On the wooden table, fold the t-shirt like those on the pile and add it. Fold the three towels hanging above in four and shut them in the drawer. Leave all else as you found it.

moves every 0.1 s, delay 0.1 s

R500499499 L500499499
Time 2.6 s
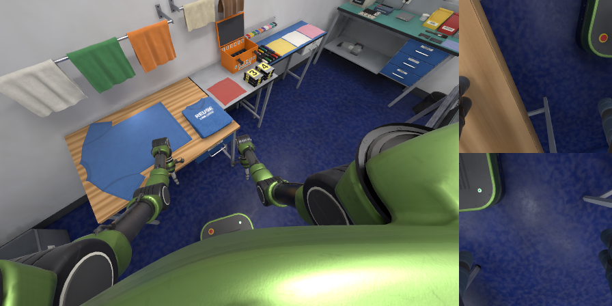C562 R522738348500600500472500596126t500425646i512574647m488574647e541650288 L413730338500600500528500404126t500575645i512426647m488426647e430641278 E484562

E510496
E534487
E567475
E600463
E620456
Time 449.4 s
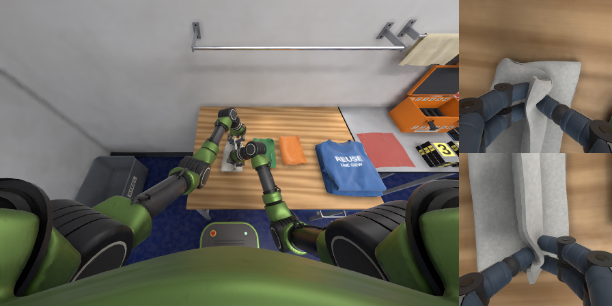C560 R507699348495598517600505499003t500491643i512510645m488510645e551654256 L507699386488599500599512499004t500509642i512489645m488488645e466630305 E500560

R516514500500500504500 L515513500500500504500t500475485
R514513500501500504500 L512512500500500504500
R511510500 L510509500
L506506499
R503503499500500501500
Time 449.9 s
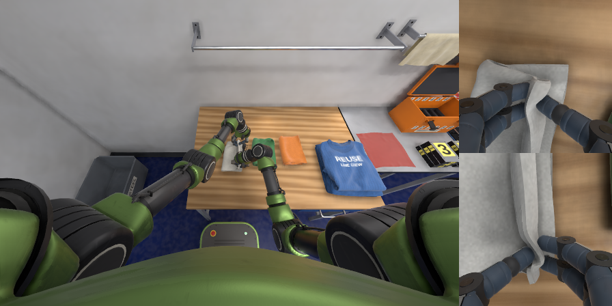C560 R513704349490598517599510499003t500490643i512510645m488510645e552654254 L512704386483599499599517499004t500509642i512488645m488488645e471624309 E500560

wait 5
L499500499
R499500499
hold
hold
hold
R499499499500500499500t500510496i500492497m500492497
Rt500508497i500494498m500494498 L499499499500501499500
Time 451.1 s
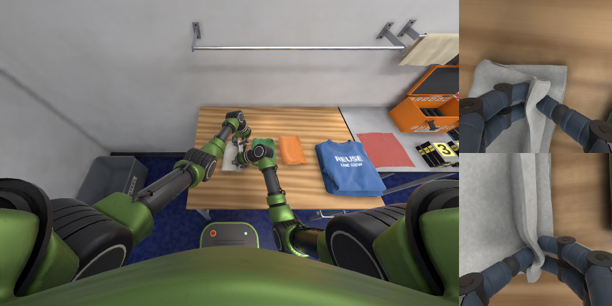C560 R513705349489598517599511499003t500490643i512510645m488510645e552654254 L513704386483599500599517499004t500509642i512488645m488488645e471623310 E500560

R499498499500500498500t500507497m500495498 L499499499500501498500t500477487i500521490m500521490
R500498499500500498500t500504499i500497499m500497499 Lt500482491i500517493m500516493
R500498499500500498500t500497500i500502500m500503500 L499499499500500498500t500485493i500514494m500514494
R500498499500500498500t500492502i500506501m500507501 L499499499500500498500t500490496i500510496m500510496
R499499499500500498500t500492502i500506501 L499499499500500498500t500502501i500500499m500500499
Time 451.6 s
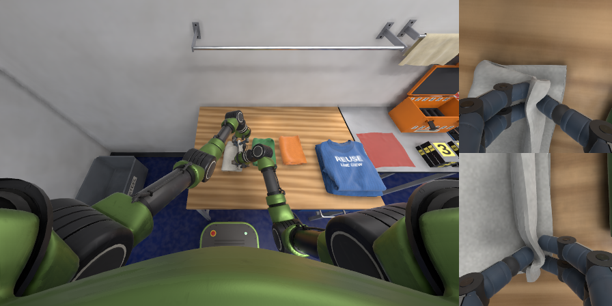C560 R513704349492598517600509499005t500489644i512512646m488511646e552654254 L513704386485599500599515498004t500509642i512488645m488488645e471624310 E500560

R499498500500500497500t500489502i500509501m500508501 L499499498500500497500t500511503i500493501m500493501
Rt500494500i500505500m500505500 L499498498t500511503i500493501m500493501
R499498500500500498500t500494500i500506500m500506500 L499498498500500498500t500514502i500489501m500489501
R500498499500500498500t500497500i500503500 L500497499500500498500t500508501i500494501m500494501
R500498499500500498500t500495500i500505500m500506500 L500497499500500498500t500506500i500493500m500493500
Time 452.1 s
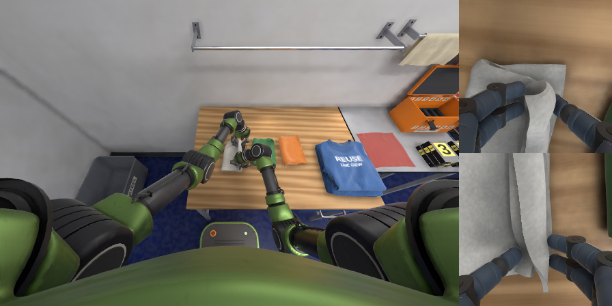C560 R513704349494598517600506499026t500477646i512521646m488520646e552654255 L513704386488599500599512499024t500521645i512480646m488480646e470625309 E500560

R500498499500500497500i500504500 L500498499500500497500t500503500i500496500
Rt500495500i500506500m500506500 L500498499t500504500i500495500m500495500
R499498499500500498500i500504500m500504500 L499498499500500497500i500496500m500496500
R499499499500500498500t500495500i500505500m500505500 Lt500505500i500495500m500495500
R499498499500500498500 L499498498500500498500
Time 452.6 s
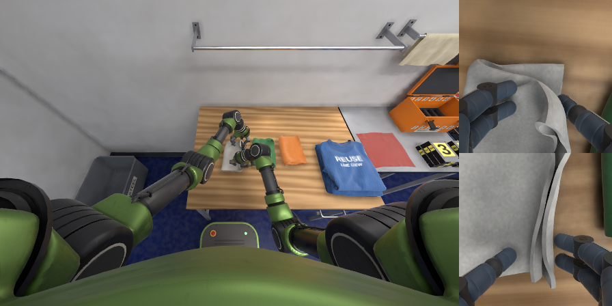C560 R513703349497599517600503499040t500471646i512528647m488528647e552654255 L513703386491600500600509498040t500529646i512472646m488472647e469626308 E500560

R500499499500500498500t500496500i500504500m500504500 L499498498500500498500t500504500i500496500m500496500
hold
R500499498
hold
hold
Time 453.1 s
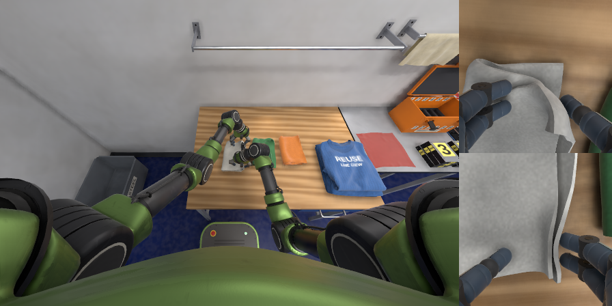C560 R513703349499599517600501499049t500466646i512532647m488533646e552654255 L513703386493600500600507498049t500534646i512467646m488468647e468627308 E500560

hold
hold
hold
hold
L499499499
L498499499
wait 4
R502496499500500497500 L503496497500500498500
R506492499500500495500 L506493495500500495500
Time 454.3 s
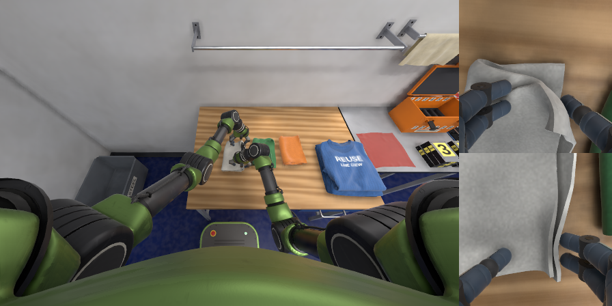C560 R513703349500599517600501499049t500466646i512533647m488533646e552654255 L512703386493600500600507498049t500534646i512467646m488467647e468627308 E500560

R511487499501500492500 L512489494500500492500
R515484498500500489500 L517486495500500489500
R520485498500500489500 L522488497500500489500
R523486499500500490500 L525491499500500490500
R524490499500500493500 L527495504
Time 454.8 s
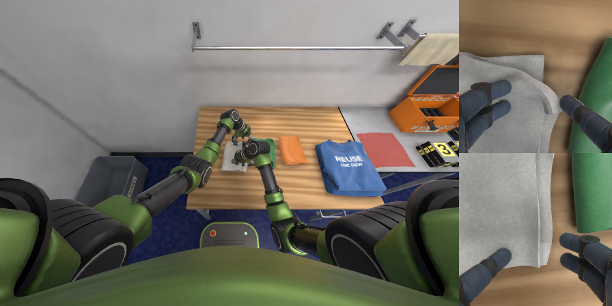C560 R519699349511598517599489499049t500466646i512533647m488533646e551654256 L519699385504600499600496498049t500534646i512467646m488467647e467629306 E500560

R524492499t500501500i500499500m500499500 L527497508500500496500t500499500
R524493499 L527498511i500501500m500501500
R524493499 L526497512i500500501m500501500
R523490499t500505499i500496500m500496500 L524493510t500495499i500504500m500504500
R521487499t500501500i500499500m500499500 L521486508t500499500i500501500m500501500
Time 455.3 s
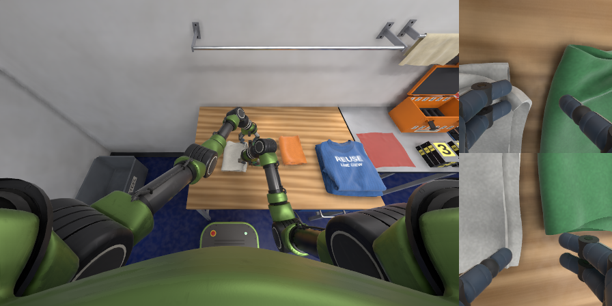C560 R528695349515597517599485499048t500467646i512532647m488532647e552654255 L529699389509600499600491498048t500533646i512467647m488468647e472620312 E500560

R516482499 L516479504i500501500
R511479499 L510474502
R506477499 L505471500
R502478499 L502470499
R501481499 L501473498
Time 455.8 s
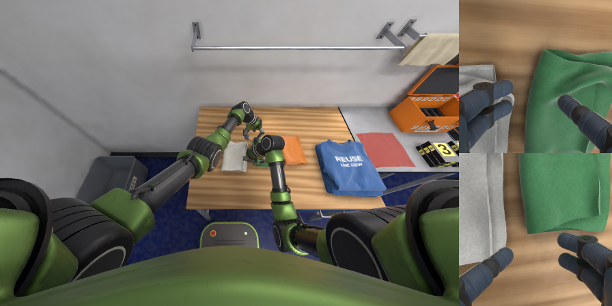C560 R534689349515597517599485499045t500468646i512531647m488531647e552654256 L534691391509600500600491498046t500532646i512469647m488469647e476614316 E500560

R500485499 L500479498
R500490499 L499486498
hold
L499496498
hold
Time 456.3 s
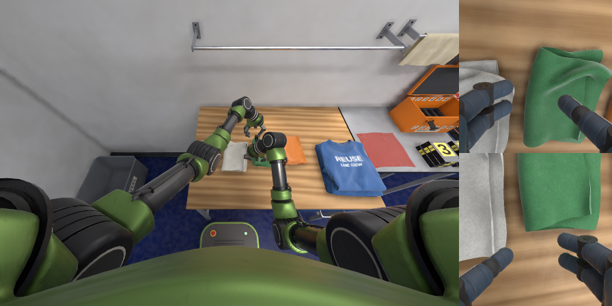C560 R534684349515597517599485499045t500468646i512531647m488531647e552654257 L535684391509600500600491498046t500532646i512469647m488469647e475617314 E500560

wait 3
L498499499
hold
L497499499 B500500499
L495499500500499500500 B500499497
L493499500 B500499496
L492499500 B500498496
L490499500500498500500 B500498495
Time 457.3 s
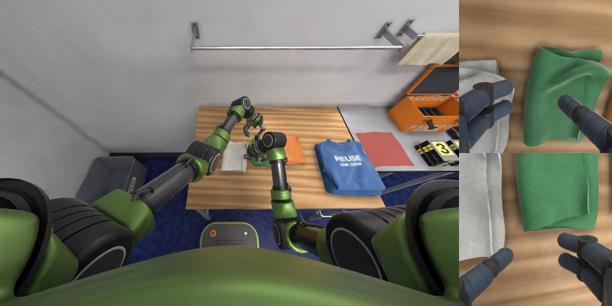C560 R534684349515597517599485499045t500468646i512531647m488531647e553654257 L534684391509600499600491499046t500532646i512469647m488469647e475618313 E500560

L488499501 B500498494
L486499501501498500500 B500498493
L483499501501498500500 B500497492
L482499501500498500500 B499497491
L480499501500497500500 B499497490
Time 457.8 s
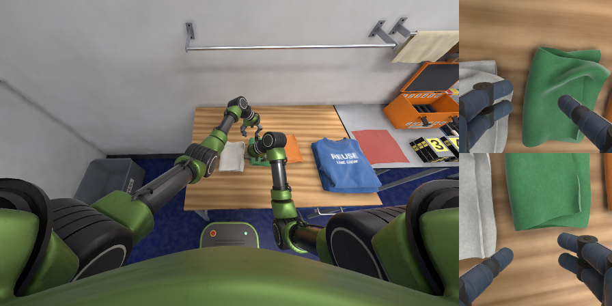C560 R534684349515597517599485499045t500468646i512531647m488531647e553654257 L529684392509600500600491501046t500532646i512469647m488469647e473620312 E500560

L478498502500497500500 B500497489
L476499502500497500500 B500496488
L475500502500497500500 B500496487
L473499502500496500500 B500496486
L472499501500496500500 B500495486
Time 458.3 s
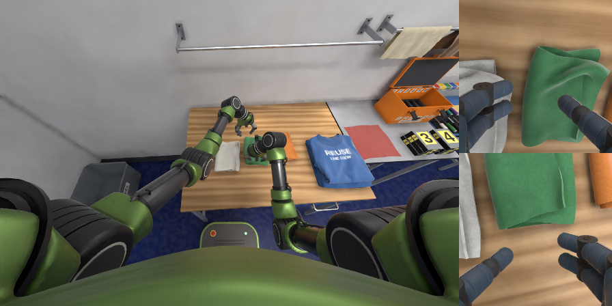C560 R534684349515597517599485499045t500468646i512531647m488531647e553654257 L521684393509600500599491505046t500532646i512469647m488469647e468624311 E500560

L469499502500496500500 B499495485
L468499502500496500500 B499495484
L467499501500496500500 B499495483
L464499501500495500500 B500494482
L464499501500495500500 B500494482
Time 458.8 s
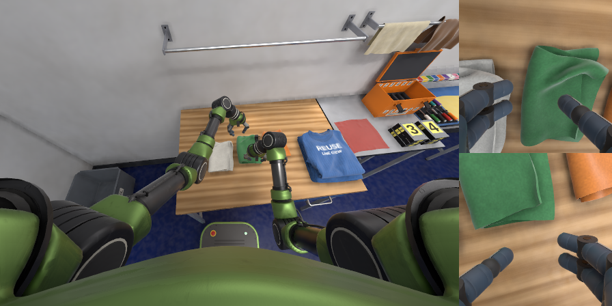C560 R534684349515597517599485499045t500468646i512531647m488531647e552654257 L510684394509600501599491510046t500532646i512469647m488469647e462628308 E500560

L462500500500495500500 B500494481
L461499500500495500500 B499494481
L459499498500495500500 B499493480
L458499498500494500500 B499493479
L457499497500494500500 B499493478
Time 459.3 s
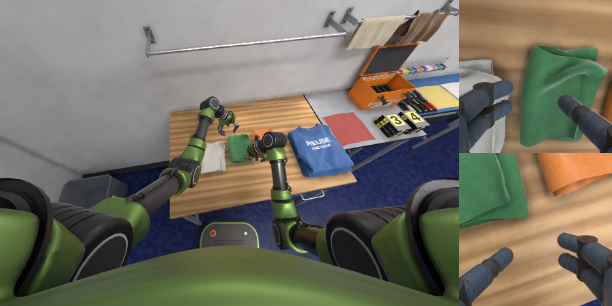C560 R534684348515597517599485499045t500468646i512531647m488531647e553654257 L495684394509600501598491517046t500532646i512469647m488469647e456632305 E500560

L456500498500494501500 B499493478
L454499497500494501500 B500493478
L454499496500494501500 B500493477
L453499495500494500500 B499492476
L452499494500494500500 B499492476
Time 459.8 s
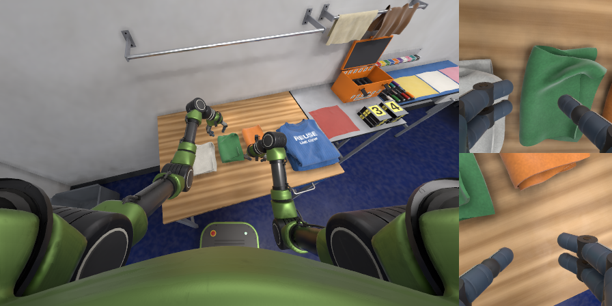C560 R534684349515597517599485499045t500468646i512531647m488531647e553654257 L478684394509600502596491525046t500532646i512469647m488469647e449636302 E500560

L452499492500494500500 B499492476
L451499492500493500500 B499492475
L450500491500493500500 B499492475
L450500490500493500500 B500492475
L449499489500493500500 B500492475
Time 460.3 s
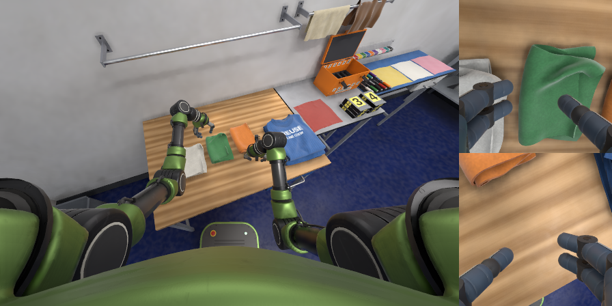C560 R534684349515597517599485499045t500468646i512531647m488531647e553654257 L460684391509600503594491533046t500532646i512469647m488469647e441639298 E500560

L449500488500493501500 B499492474
L449499487500493501500 B499492474
L449499486500493501500 B499492474
L450499484499493500500 B499491474
L450499484500493500500 B499491473
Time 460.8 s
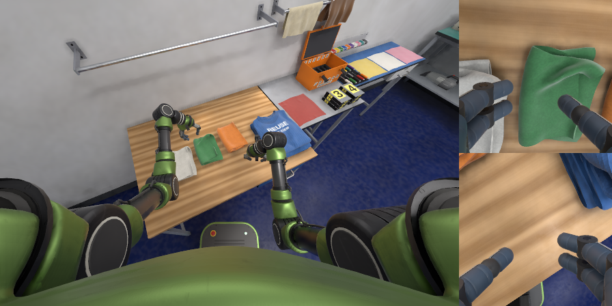C560 R534684349515597517599485499045t500468646i512531647m488531647e553654257 L440684387508600504590491542046t500532646i512469647m488469647e435642293 E500560

L450499483500493500500 B499491473
L450499482500493500500 B499492474
L450499481500493500500 B499492474
L450499480500493500500 B500492474
L451500479500493501500 B500492474
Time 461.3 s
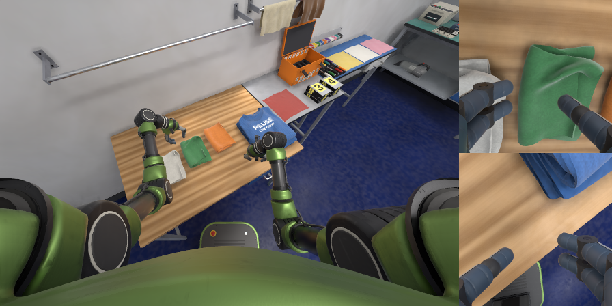C560 R534684349515597517599485499045t500468646i512531647m488531647e553654257 L421684381508600505586490550046t500532646i512469647m488469647e429643288 E500560

L452499479500493501500 B499492474
L454499478499493501500 B499491474
L454499477499493500500 B499491475
L455499476500493500500 B499492475
L456499476500493500500 B499492475
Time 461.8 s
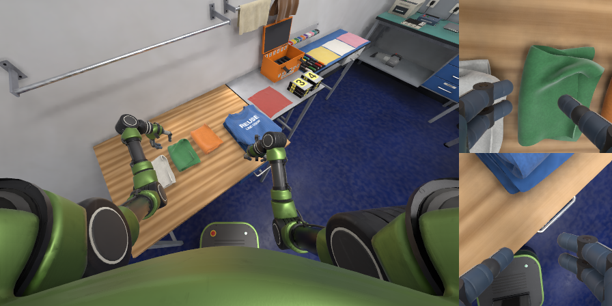C560 R534684349515597517599485499045t500468646i512531647m488531647e553654257 L402684373507600505581491558046t500532646i512469647m488469647e424644284 E500560

L456499475500494500500 B500492475
L457499475500494501500 B499492476
L459499475500494501500 B499493476
L460499474500494501500 B499493477
L461499474500494500500 B500493477
